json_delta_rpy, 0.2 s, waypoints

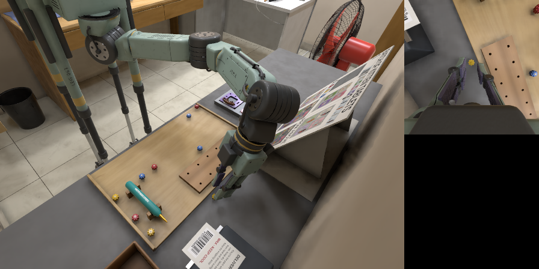R 840 -66 50, -11 -28 -95, -94 33 1, 24. Base. Camera 996 -302 520, -48 50 -72, 70 72 3

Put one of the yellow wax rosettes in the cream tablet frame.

{"arm": {"position": {"x": 0.1, "y": -0.6, "z": -1.9}, "rotation": {"roll": -0.4, "pitch": -0.1, "yaw": -0.3}}, "base": {"forward": 0.1, "left": 0.0, "turn_left": 0.0}}
